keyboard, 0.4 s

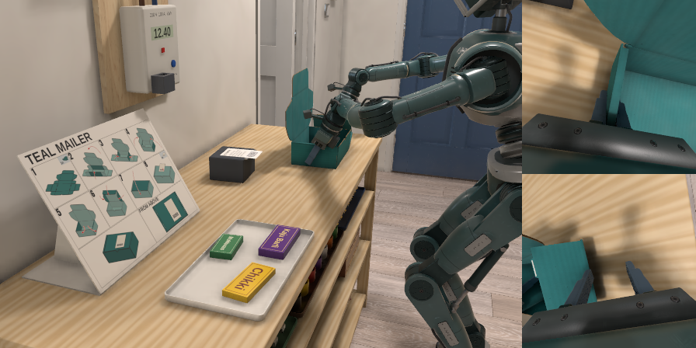R 277 502 1931, -44 87 -22, 32 38 87, 59. L 160 533 1619, -45 88 15, 34 1 94, 10. Base. Camera 556, 0 34 94, 100 0 0

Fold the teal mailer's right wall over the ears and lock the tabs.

R> a21 r20 s56 k15 j5 L> x1
